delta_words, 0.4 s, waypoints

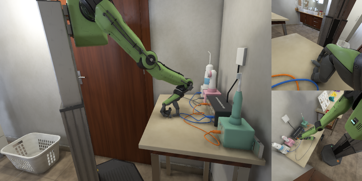R 165 376 697, -4 93 -37, -100 -5 -1, 14, tips 18 27 106, 17 68 108, 6 43 74, -10 41 66. Base. Camera 373, -2 27 96, 100 9 0

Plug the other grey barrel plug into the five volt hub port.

R left 1 down 1 tipaway 0 close 8t500504501i501492500m500500500r500500500 B500500500
